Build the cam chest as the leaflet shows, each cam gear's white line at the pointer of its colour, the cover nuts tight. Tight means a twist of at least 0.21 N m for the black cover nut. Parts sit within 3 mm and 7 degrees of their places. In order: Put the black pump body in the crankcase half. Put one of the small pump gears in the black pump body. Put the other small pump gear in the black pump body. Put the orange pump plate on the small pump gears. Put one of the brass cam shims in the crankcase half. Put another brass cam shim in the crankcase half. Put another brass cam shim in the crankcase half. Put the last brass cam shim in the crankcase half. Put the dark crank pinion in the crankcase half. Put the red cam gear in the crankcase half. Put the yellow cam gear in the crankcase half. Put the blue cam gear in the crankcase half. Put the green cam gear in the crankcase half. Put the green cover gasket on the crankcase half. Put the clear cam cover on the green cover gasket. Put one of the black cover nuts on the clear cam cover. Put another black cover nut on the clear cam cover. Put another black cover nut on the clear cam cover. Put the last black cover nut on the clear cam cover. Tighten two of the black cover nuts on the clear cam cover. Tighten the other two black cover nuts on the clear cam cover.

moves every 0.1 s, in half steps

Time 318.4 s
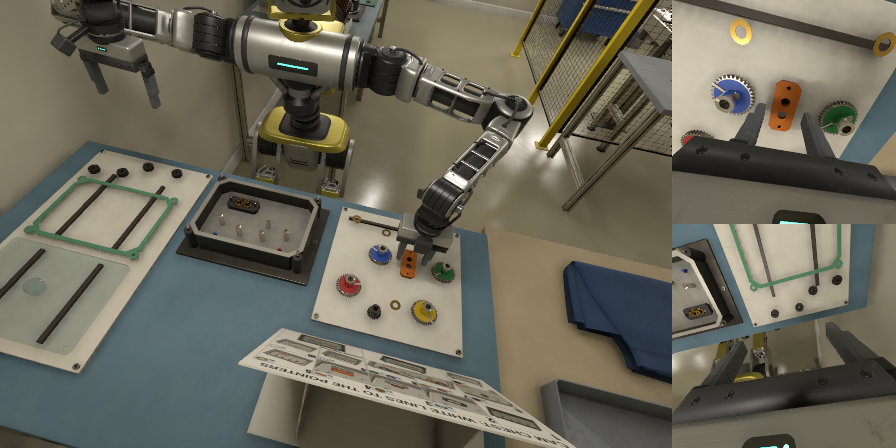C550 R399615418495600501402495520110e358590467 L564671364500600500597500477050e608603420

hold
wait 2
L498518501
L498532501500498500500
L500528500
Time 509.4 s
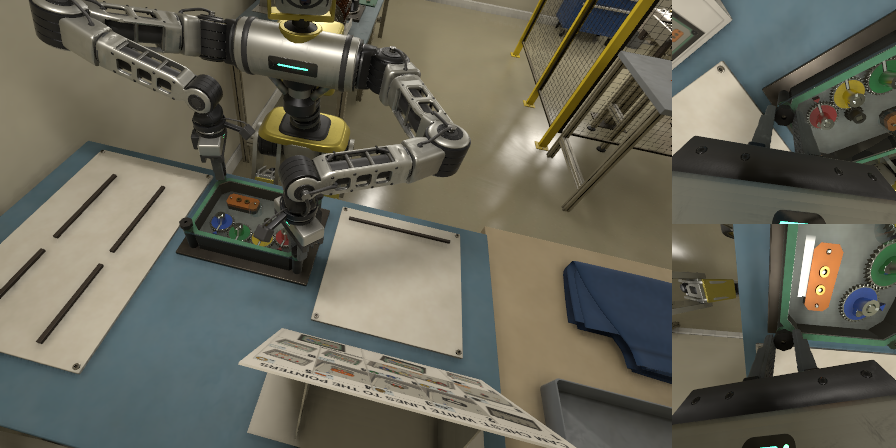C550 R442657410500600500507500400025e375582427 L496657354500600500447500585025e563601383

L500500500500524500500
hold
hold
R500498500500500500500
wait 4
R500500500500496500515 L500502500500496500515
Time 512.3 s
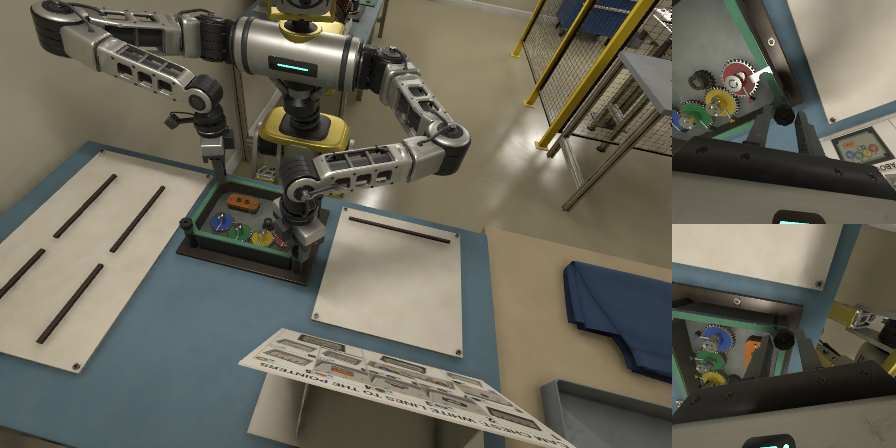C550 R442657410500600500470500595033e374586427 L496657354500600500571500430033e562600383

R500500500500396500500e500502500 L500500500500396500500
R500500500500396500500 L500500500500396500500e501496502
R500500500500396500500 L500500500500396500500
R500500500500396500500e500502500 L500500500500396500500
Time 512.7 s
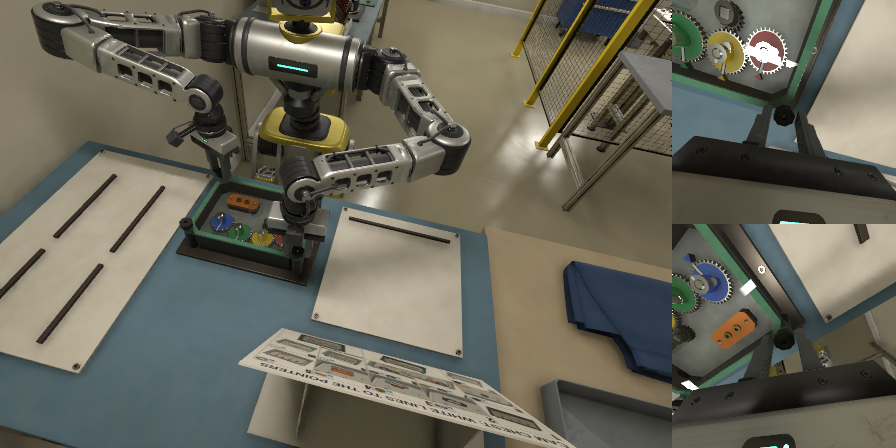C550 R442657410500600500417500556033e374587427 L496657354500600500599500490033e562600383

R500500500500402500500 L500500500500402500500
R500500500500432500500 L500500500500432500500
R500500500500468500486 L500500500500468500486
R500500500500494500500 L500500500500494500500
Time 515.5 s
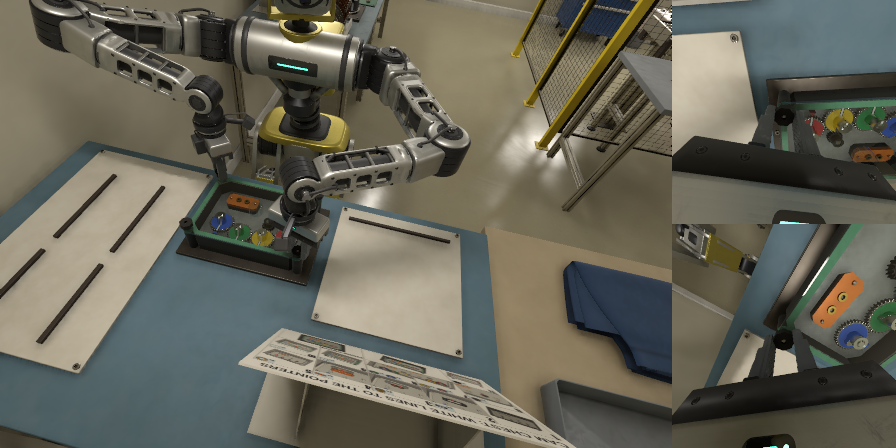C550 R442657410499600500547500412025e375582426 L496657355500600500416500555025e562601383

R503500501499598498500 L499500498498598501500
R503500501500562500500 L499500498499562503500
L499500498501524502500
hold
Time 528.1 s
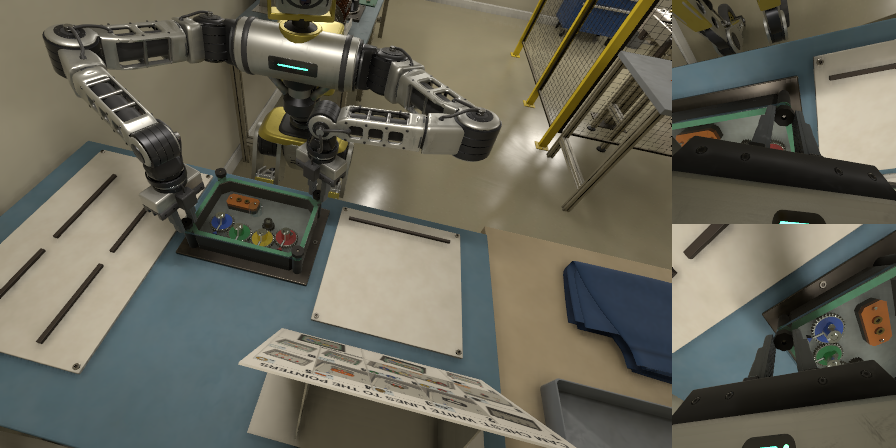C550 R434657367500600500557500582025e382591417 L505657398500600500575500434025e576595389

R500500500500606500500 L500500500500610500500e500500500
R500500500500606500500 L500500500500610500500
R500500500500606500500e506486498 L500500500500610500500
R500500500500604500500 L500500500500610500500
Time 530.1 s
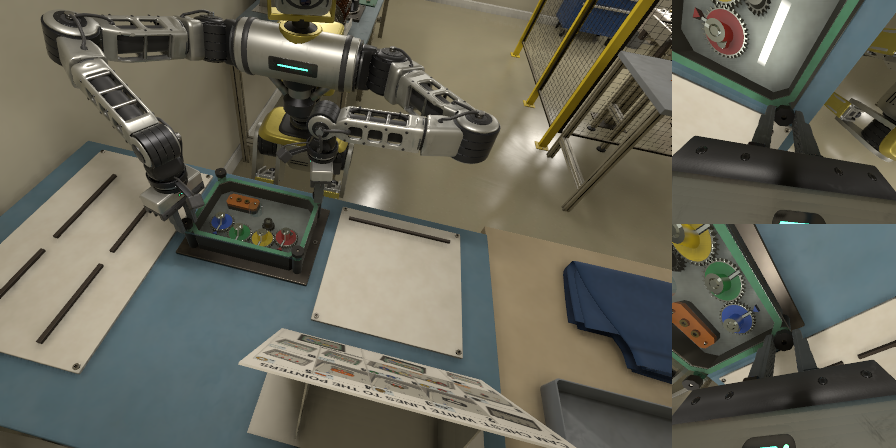C550 R434657367500600500455500411025e384585416 L505657398500600500495500600025e576596388

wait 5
R500496500
hold
hold
R500496500500496500514 L500500500500496500515
R500498500500486500508 L500500500500486500508
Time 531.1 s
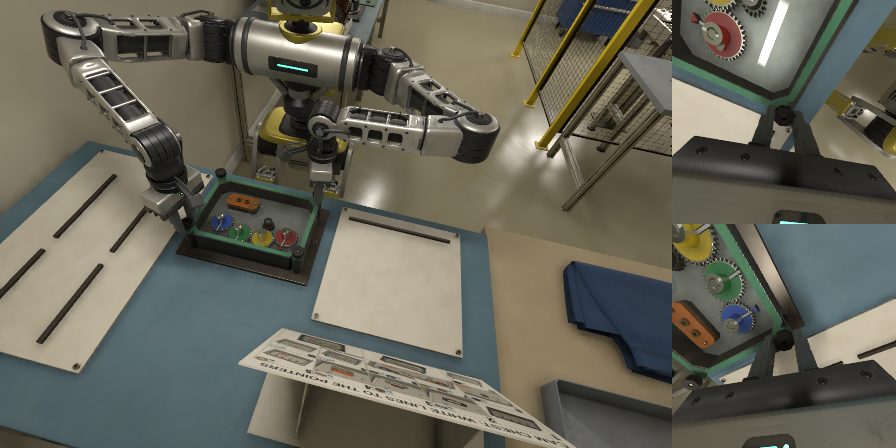C550 R434657367500600500456500410039e384585416 L505657398500600500496500600034e576596388

R500500500500448500500 L500500500500448500500
R500502500500410500500 L500500500500410500500
R500502500500392500500e498504501 L500500500500392500500
R501500502500388500500 L500500500500388500500
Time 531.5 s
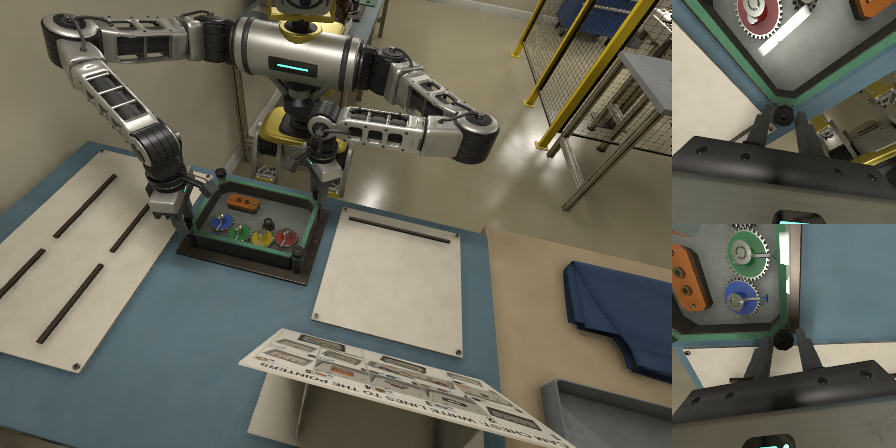C550 R434657367500600500510500400033e383587416 L505657398500600500444500583033e576597388

R501500502500386500500 L500500500500388500500e500494500
R500500500500386500500 L500500500500388500500
R500502500500388500500 L500500500500386500500
R500500500500388500500 L500500500500386500500
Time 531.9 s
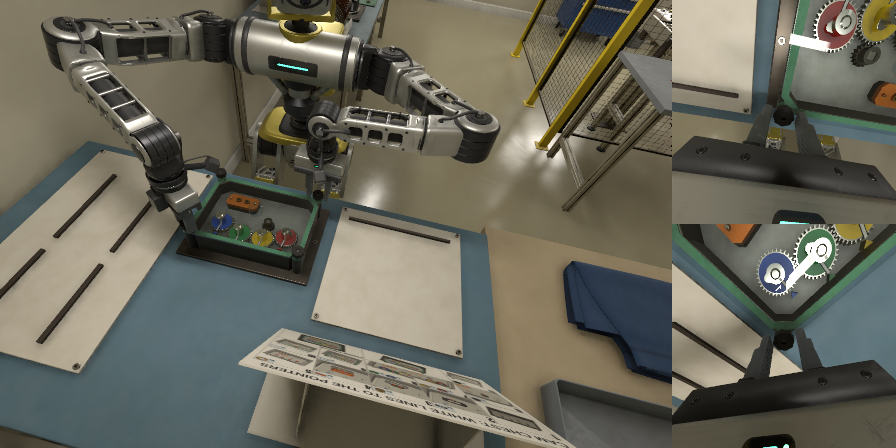C550 R434657367500600500580500440033e383588416 L505657398500600500401500513033e576596388

R500500500500388500500 L500500500500388500500e500498500
R500500500500388500500 L500500500500388500500
R500500500500388500500 L500500500500388500500
R500500500500388500500e500502500 L500500500500388500500e500494500
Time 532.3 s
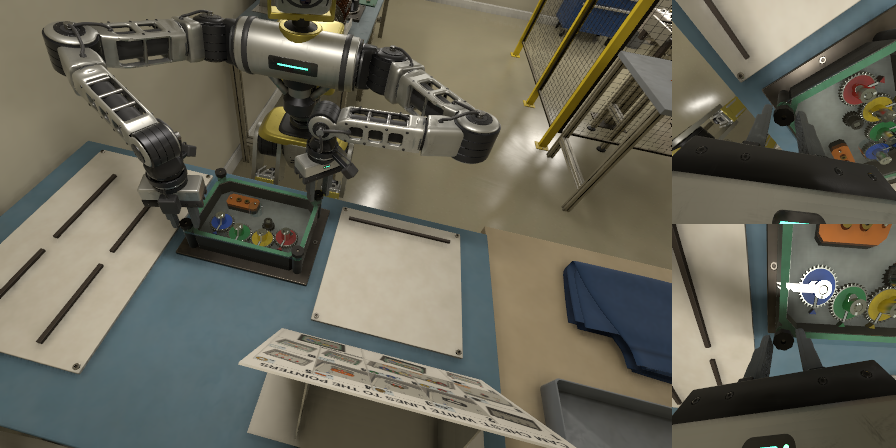C550 R434657367500600500600500509033e382590416 L505657398500600500417500444033e576596388

R500500500500386500500 L500500500500388500500
R500500500500386500500 L500500500500388500500
R500500500500388500500 L500500500500388500500
R500500500500388500500 L500500500500386500500e500496500
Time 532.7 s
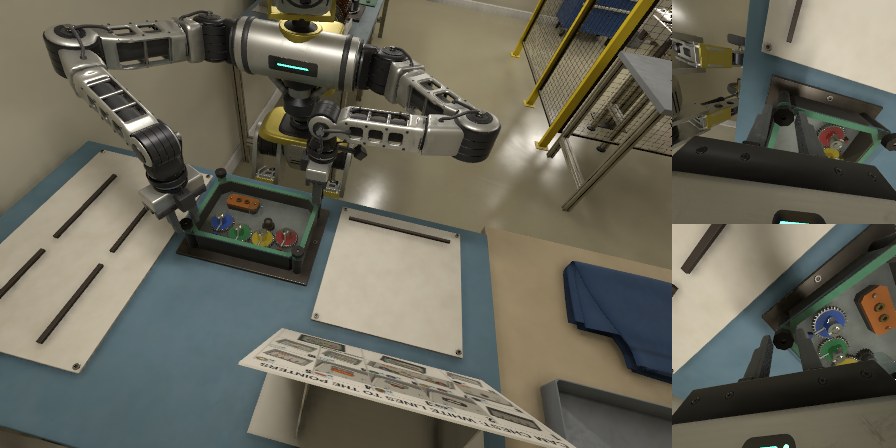C550 R434657367500600500560500580033e382592416 L505657397500600500485500401033e576596388

R500500500500388500500 L500500500500386500500
R500500500500388500500e500502500 L500500500500388500500
R498500501500388500500 L500500500500388500500
R500500500500388500500 L500500500500388500500e500494500
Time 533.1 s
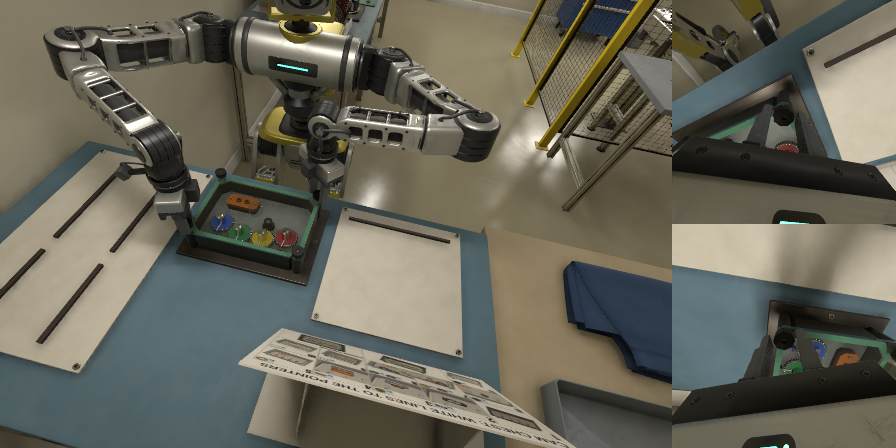C550 R434657367500600500472500596033e382592416 L505657397500600500571500430033e576596388

R500500500500388500500 L500500500501388502500
R500500500500386500500 L500500500501388502500
R500500500500386500500e500500500 L501500502500388500500
R500500500500388500500 L500500500500388500500
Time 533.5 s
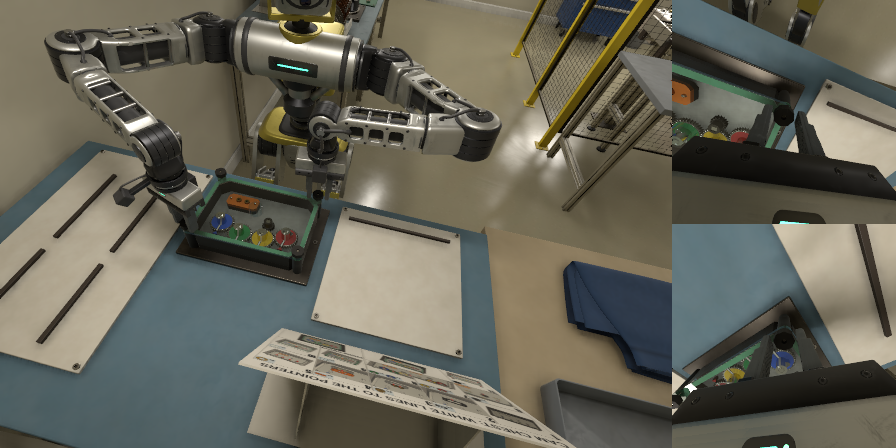C550 R434657367500600500410500543033e382594417 L505657398500600500600500505033e576595389

R500500500500388500500 L500500500500388500500e500494500
R500500500500394500500 L500500500500394500500
R500500500500428500500 L500500500500426500500
R500502500500466500486 L500500500500466500486
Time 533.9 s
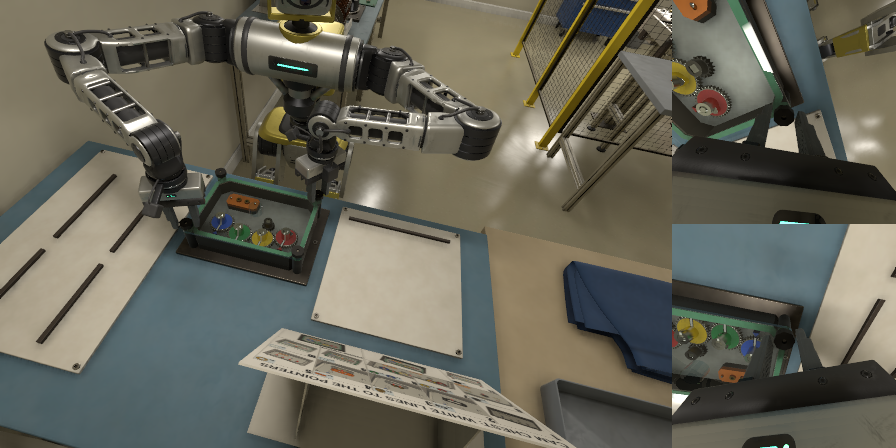C550 R434657367500600500403500474033e381594417 L505657398500600500572500569033e576594389

R500502500501494502500 L500500500500494500500
R500500500500516500500 L500500500500514500500
R500500500500552500500 L500500500500552500500
R500500500500586500492 L500500500500586500492e498496501
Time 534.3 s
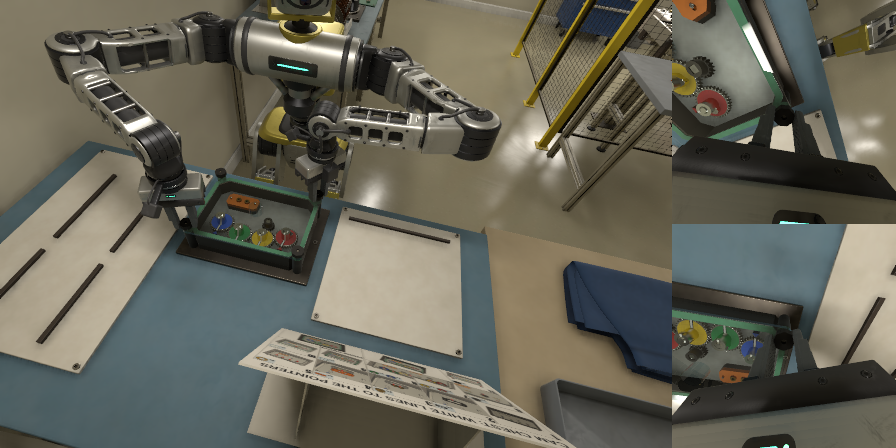C550 R434657367500600500402500479025e381595417 L505657397500600500575500566025e576595388

R500500500500602500500 L500500500500604500500
R500500500500606500500e502492499 L500500500500606500500
R500500500500606500500 L500500500500606500500
R500500500500606500500 L500500500500606500500
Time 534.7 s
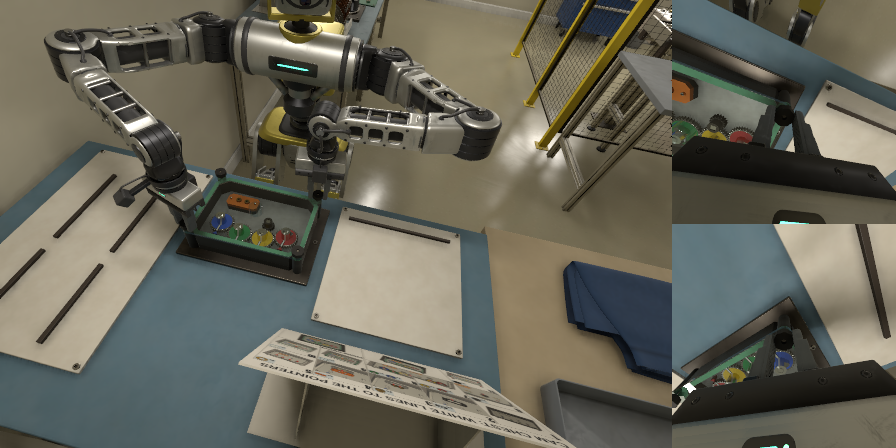C550 R434657367500600500419500559025e382594417 L505657397500600500599500487025e576595389

R500500500500606500500 L500500500500606500500
R500500500500606500500e502490499 L500500500500606500500e498498501
R500500500500606500500 L500500500500606500500
R500500500500606500500 L500500500500606500500
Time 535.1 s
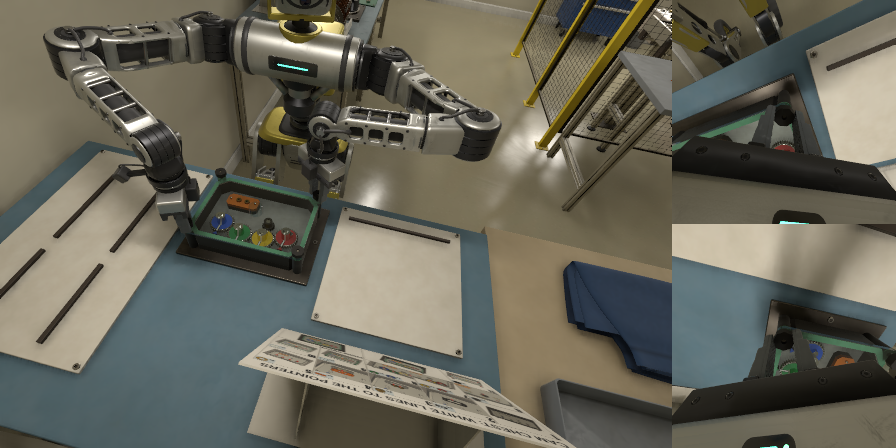C550 R434657367500600500475500597025e382592416 L505657397500600500568500427025e576595389

R500500500500606500500 L500500500500606500500
R500500500500606500500 L500500500500606500500
R500500500500608500500e502490499 L500500500500606500500e498496501
R500500500500608500500 L500500500500606500500
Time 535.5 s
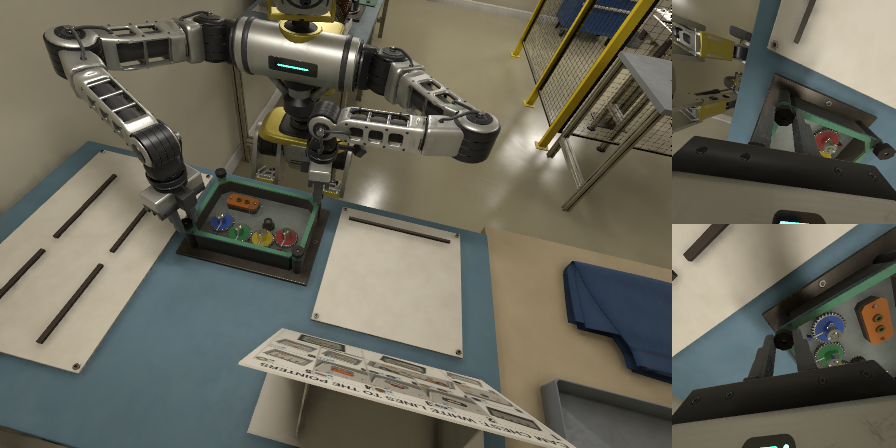C550 R434657367500600500559500581025e382591416 L505657398500600500487500401025e576596389

R500500500500606500500 L500500500500606500500
R500500500500606500500 L500500500500606500500
R500500500500606500500 L500500500500606500500
R500500500500606500500e503488501 L500500500498606501500e500496500
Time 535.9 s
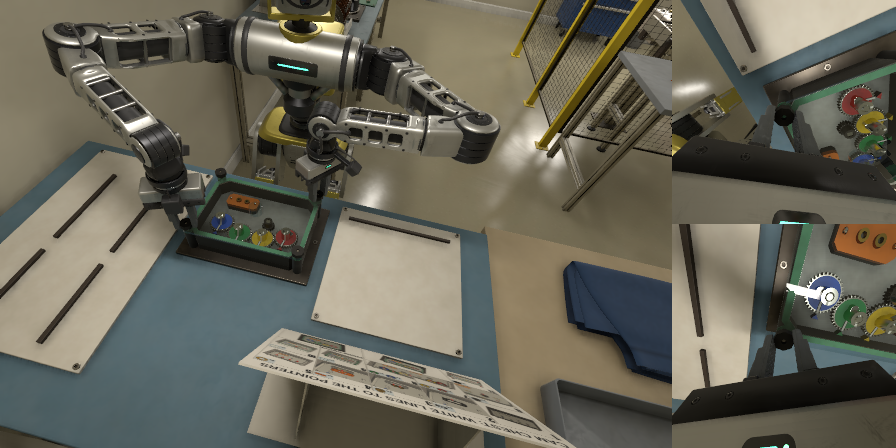C550 R434657367500600500599500515025e382590416 L505657398500600501421500439025e576597388

R500500500500606500500 L500500500498606501500
R500500500500606500500 L500500500500606500500
R500498500500606500500 L500500500500606500500
R500498500500606500500 L500500500500606500500e500498500
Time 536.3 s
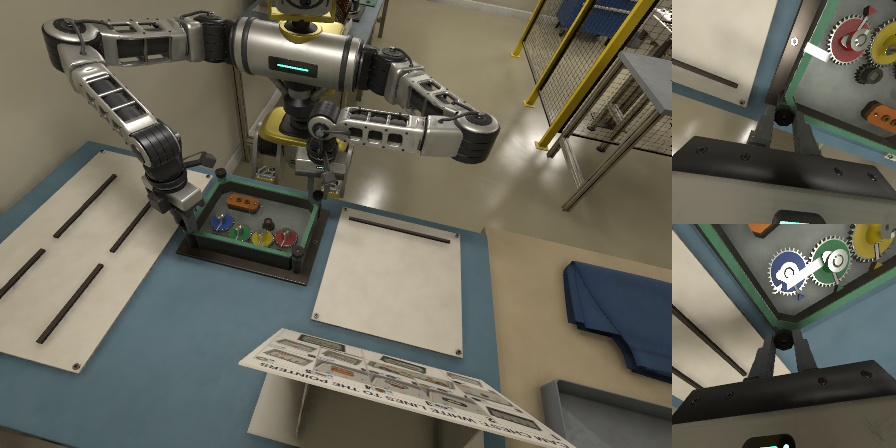C550 R434657367500600500581500441025e383589417 L505657398500600500401500512025e576597388

R500498500500606500500 L500500500500606500500
R502498499500606500500 L500500500500606500500
R502498499500606500500e506486498 L500498500500606500500
R500498500500606500500 L500498500500606500500
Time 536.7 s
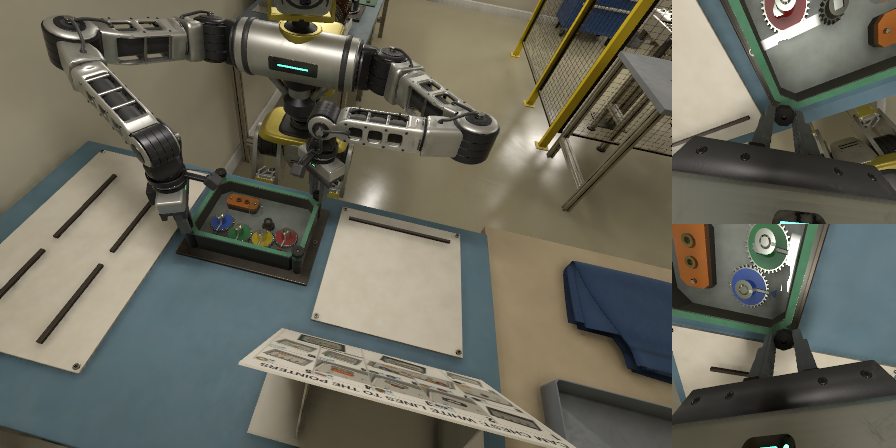C550 R434657367500600500515500401025e383587417 L505657398500600500438500579025e576597388

R500498500500606500500 L500498500500606500500
R500498500500600500500 L500498500500600500500e498498501
R500498500500562500500 L500498500500564500500
R502498499500524500500
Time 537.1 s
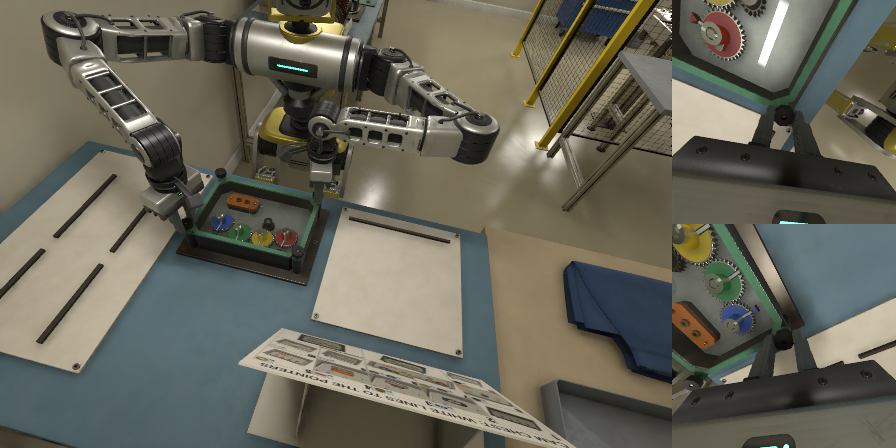C550 R434657367500600500452500412025e384586417 L505657398500600500500500600025e576597388

hold
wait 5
L500496500
hold
hold
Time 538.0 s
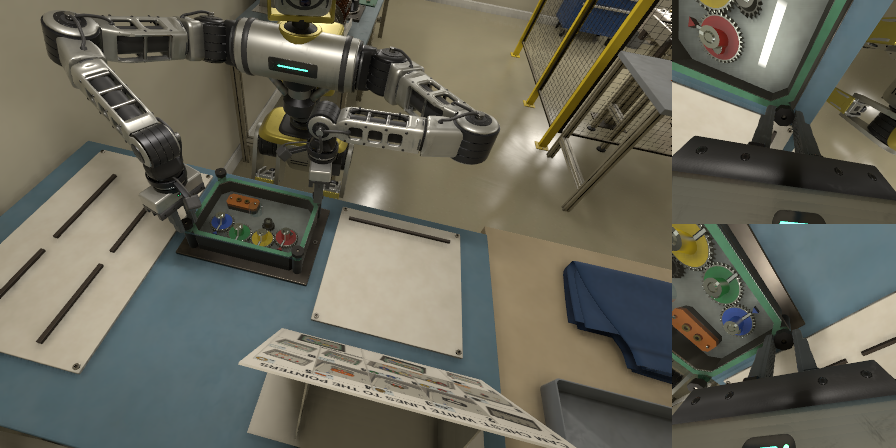C550 R434657367500600500450500414025e384586417 L505657398500600500501500600025e576597388

R500498500500494500515 L500498500500496500514
R500498500500484500508 L500498500500486500508
R500500500500452500500 L500498500500452500500
R500504500500416500500e501502497 L500500500500418500500
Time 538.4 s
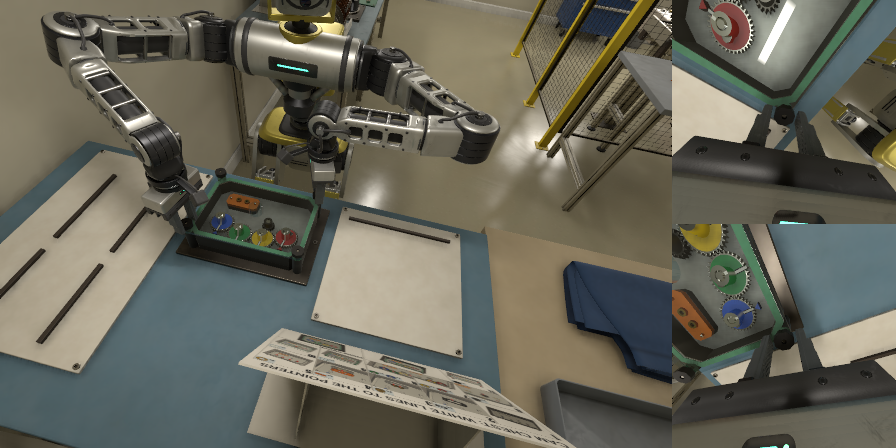C550 R434657367500600500473500404033e383586417 L505657397500600499477501597033e576597388

R500502500501398502500 L500500500503400501500
R500500500500396500500 L500500500501396502500
R500500500500396500500 L500502500500396500500e500494500
R498500501500396500500 L500500500500396500500
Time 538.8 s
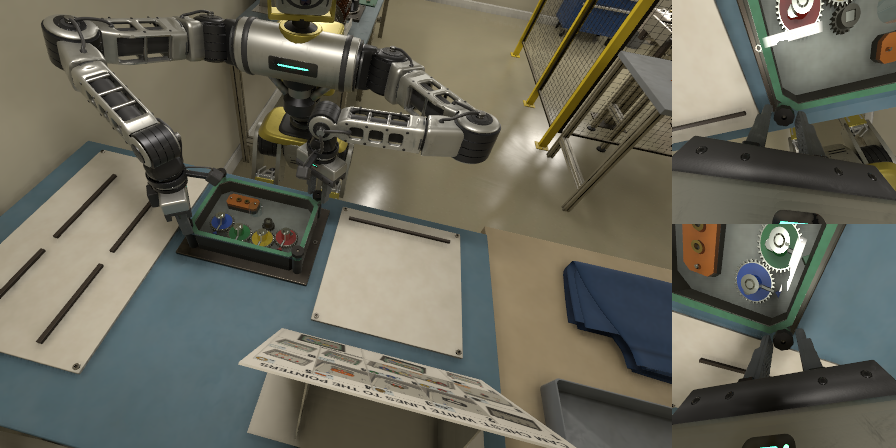C550 R434657367500600500548500412033e383587416 L505657397500600500416500554033e577596389

R501500502500396500500 L500500500500396500500
R500500500500396500500 L501500502500396500500
R500500500500396500500 L500500500500396500500
R500500500500396500500e498502501 L500500500500396500500e498494501
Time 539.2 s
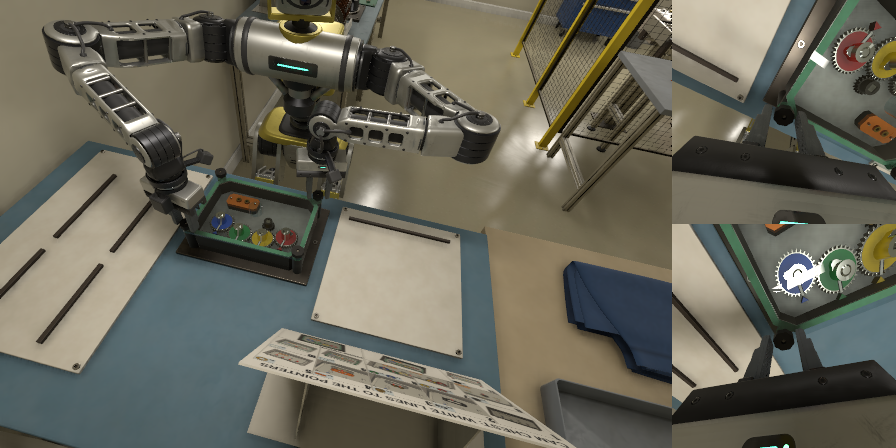C550 R434657367500600500595500470033e383590416 L505657397500600500402500480033e577597389

R500500500500396500500 L500500500502396499500
R500500500500396500500 L500500500502396499500
R500500500500396500500 L500500500500396500500
R500500500499396498500 L500500500500396500500e498492501
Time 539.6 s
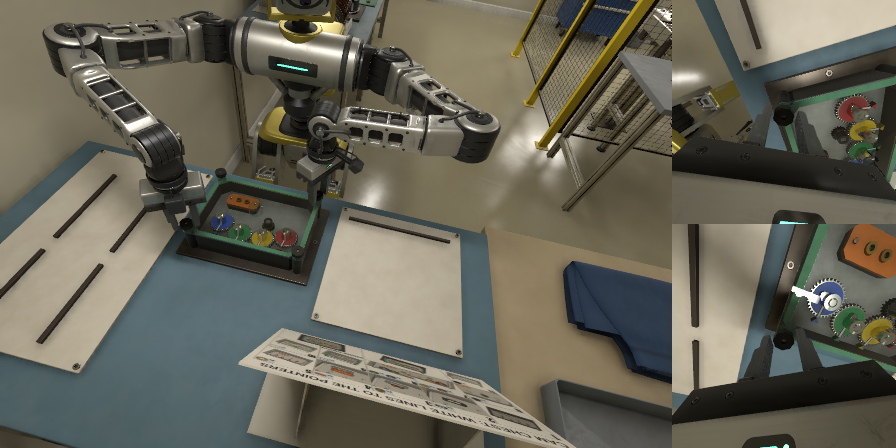C550 R434657367500600500589500545033e382591416 L505657397500600500443500418033e576596389

R500500500500396500500 L500500500500396500500
R500500500500396500500e500500500 L500500500500396500500
R500500500500396500500 L500500500500396500500
R500500500500396500500 L500500500500396500500
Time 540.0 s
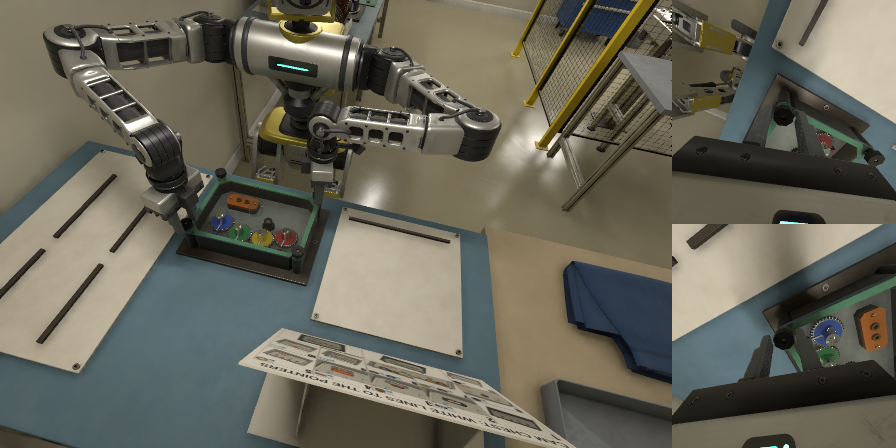C550 R434657367500600500542500591033e382591416 L505657397500600500507500400033e576595389

R500500500500396500500 L500500500500396500500
R500500500500396500500 L500500500500396500500
R500500500500396500500 L500500500500396500500e500494500
R500500500500396500500 L500500500500396500500
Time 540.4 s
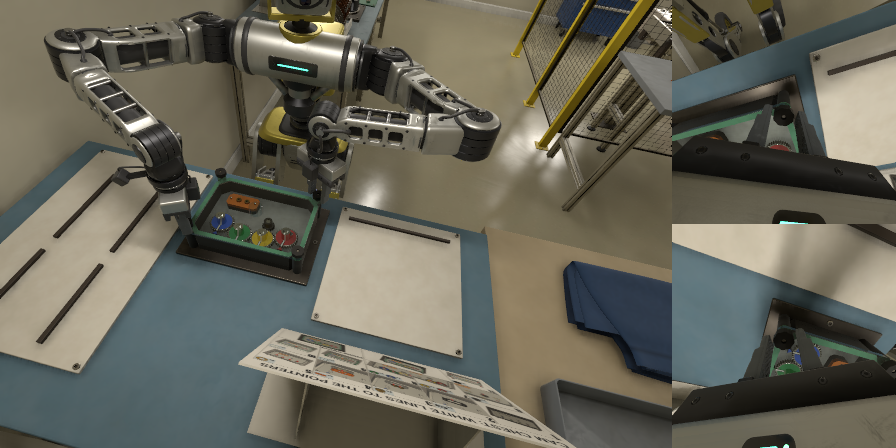C550 R434657367500600500458500591033e382593416 L505657397500600500581500441033e576595389

R500500500500396500500e500500500 L500498500500396500500
R500500500500402500500 L500500500500402500500
R500500500500434500500 L500500500500432500500
R500500500500468500486 L500502500501468502486
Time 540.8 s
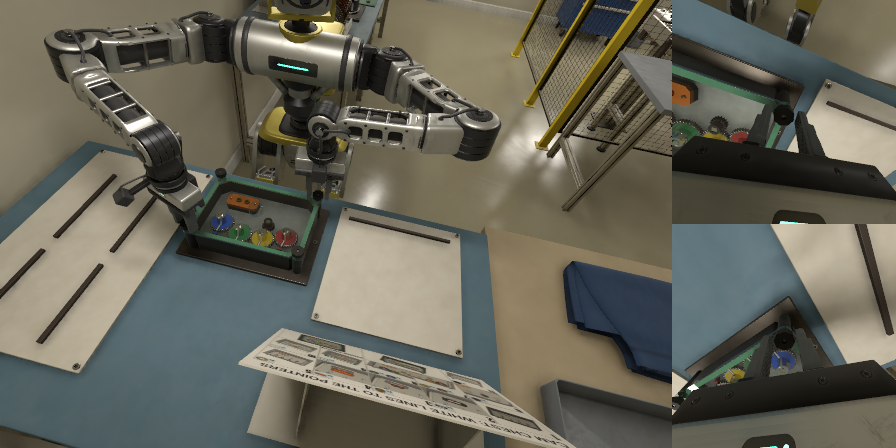C550 R434657367500600500415500552033e382594417 L505657397500600500600500496033e576595388

R500500500500494500500 L500500500501494502500
R500500500500514500500 L500500500500514500500
R500500500500552500500 L500500500500552500500
R500500500500586500500 L500500500500586500492e500496500
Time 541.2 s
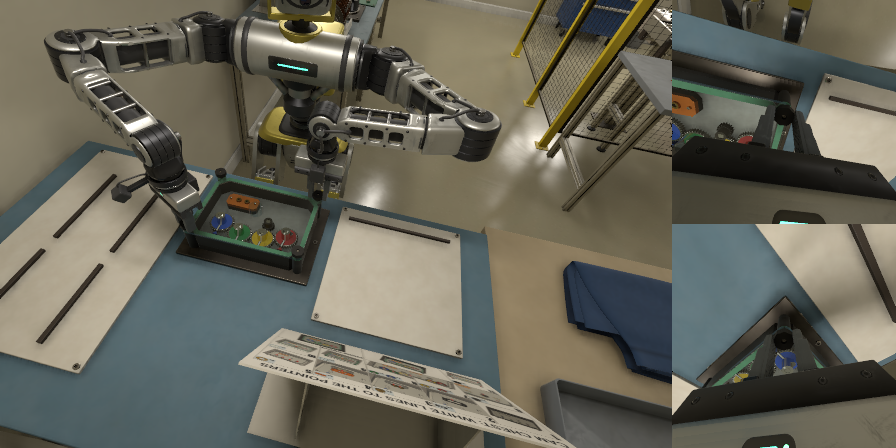C550 R434657367500600500429500571025e381594417 L505657397500600500596500473025e576595389

R500500500500602500492 L501500502500602500500
R500500500500604500500e504488499 L501500502500606500500
R500500500500606500500 L500500500500606500500
R500500500500606500500 L500500500500604500500
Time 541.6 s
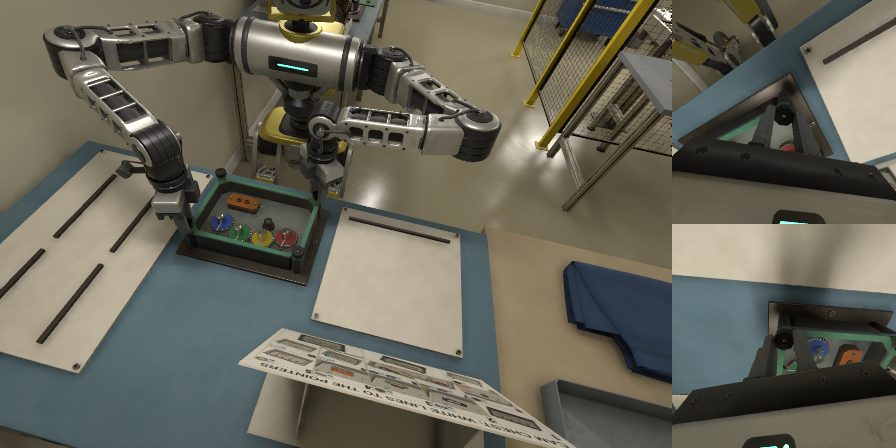C550 R434657367500600500499500600025e382592417 L505657397500600500549500413025e576595389

R500500500500604500500 L500500500500604500500e500498500
R500500500500604500500 L500500500500606500500
R500500500500606500500 L500500500500606500500
R500500500500606500500 L502500499498604501500
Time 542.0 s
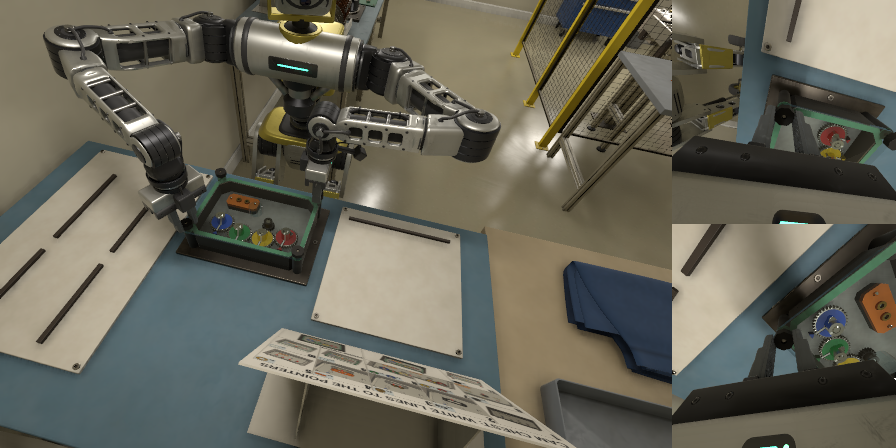C550 R434657367500600500569500572025e382592416 L505657398500600501474500403025e576596388

R500500500500604500500e502490499 L502500499498604501500e501498502
R500500500500604500500 L502500499498606501500
R500500500500606500500 L500500500498606501500
R500500500500606500500 L500500500500606500500
